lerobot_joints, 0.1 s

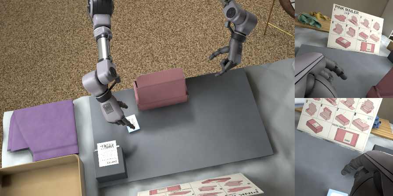R joints 21 16 66 43 -55 -7, 582 -325 791, -2 41 -91, 100 -1 -3, 60, tips 15 -4 125, 25 97 126, 5 44 74, -11 40 66, -27 37 59. L joints -2 -5 100 39 -60 11, 478 85 843, -2 -76 -64, -100 -3 7, 50, tips 15 -2 124, 24 -91 126, 5 -43 75, -11 -40 66, -27 -38 60. Torso joints 595. Base. Camera 1310 -291 2216, -49 4 -87, 24 97 -9
{"right_j1.pos": 20.6, "right_j2.pos": 16.2, "right_j3.pos": 65.9, "right_j4.pos": 43.0, "right_j5.pos": -54.8, "right_j6.pos": -7.1, "right_grip.pos": 62, "right_thumb_x.pos": 14.6, "right_thumb_y.pos": -3.9, "right_thumb_z.pos": 124.6, "right_index_x.pos": 25.1, "right_index_y.pos": 97.5, "right_index_z.pos": 126.2, "right_middle_x.pos": 5.0, "right_middle_y.pos": 43.8, "right_middle_z.pos": 74.1, "right_ring_x.pos": -11.3, "right_ring_y.pos": 39.8, "right_ring_z.pos": 66.2, "right_little_x.pos": -27.0, "right_little_y.pos": 37.3, "right_little_z.pos": 59.2, "left_j1.pos": -1.6, "left_j2.pos": -5.0, "left_j3.pos": 99.6, "left_j4.pos": 38.5, "left_j5.pos": -60.4, "left_j6.pos": 11.1, "left_grip.pos": 52, "left_thumb_x.pos": 14.6, "left_thumb_y.pos": -2.1, "left_thumb_z.pos": 124.5, "left_index_x.pos": 24.5, "left_index_y.pos": -90.5, "left_index_z.pos": 126.1, "left_middle_x.pos": 5.0, "left_middle_y.pos": -43.5, "left_middle_z.pos": 74.7, "left_ring_x.pos": -11.3, "left_ring_y.pos": -39.9, "left_ring_z.pos": 66.2, "left_little_x.pos": -27.1, "left_little_y.pos": -37.7, "left_little_z.pos": 59.6, "t1.pos": 594.8, "forward.pos": 0.0, "left.pos": 0.0, "turn_left.pos": 0.0}

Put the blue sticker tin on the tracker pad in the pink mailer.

{"right_j1.pos": 21.8, "right_j2.pos": 15.8, "right_j3.pos": 62.3, "right_j4.pos": 44.1, "right_j5.pos": -53.3, "right_j6.pos": -9.9, "right_grip.pos": 67, "right_thumb_x.pos": 14.8, "right_thumb_y.pos": -6.5, "right_thumb_z.pos": 124.6, "right_index_x.pos": 25.4, "right_index_y.pos": 99.8, "right_index_z.pos": 126.2, "right_middle_x.pos": 5.0, "right_middle_y.pos": 43.8, "right_middle_z.pos": 74.2, "right_ring_x.pos": -11.7, "right_ring_y.pos": 39.8, "right_ring_z.pos": 66.3, "right_little_x.pos": -26.6, "right_little_y.pos": 37.4, "right_little_z.pos": 59.2, "left_j1.pos": -1.6, "left_j2.pos": -5.0, "left_j3.pos": 99.6, "left_j4.pos": 38.6, "left_j5.pos": -60.4, "left_j6.pos": 11.1, "left_grip.pos": 52, "left_thumb_x.pos": 14.7, "left_thumb_y.pos": -1.8, "left_thumb_z.pos": 124.5, "left_index_x.pos": 24.0, "left_index_y.pos": -90.8, "left_index_z.pos": 126.1, "left_middle_x.pos": 5.0, "left_middle_y.pos": -43.5, "left_middle_z.pos": 74.8, "left_ring_x.pos": -11.4, "left_ring_y.pos": -40.0, "left_ring_z.pos": 66.5, "left_little_x.pos": -27.1, "left_little_y.pos": -37.5, "left_little_z.pos": 59.1, "t1.pos": 594.8, "forward.pos": 0.1, "left.pos": 0.0, "turn_left.pos": 0.0}
